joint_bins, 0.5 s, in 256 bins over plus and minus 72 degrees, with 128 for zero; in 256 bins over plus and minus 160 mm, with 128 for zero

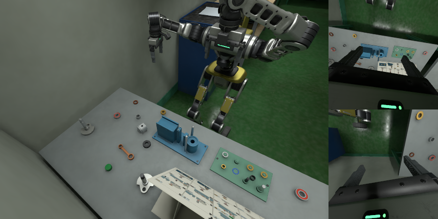R joints 126 74 -99 116 -69 108 -63, 339 -322 270, 0 0 -100, 95 31 0, 110. L joints 129 20 -90 69 -58 115 -124, 430 104 426, 0 0 -100, 0 100 0, 110. Torso joints 348. Base. Camera 997 287 764, -49 -44 -75, -62 78 -5

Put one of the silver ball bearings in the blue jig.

128 128 128 128 128 128 128 255 128 128 128 128 128 128 128 255 128 176 123 108
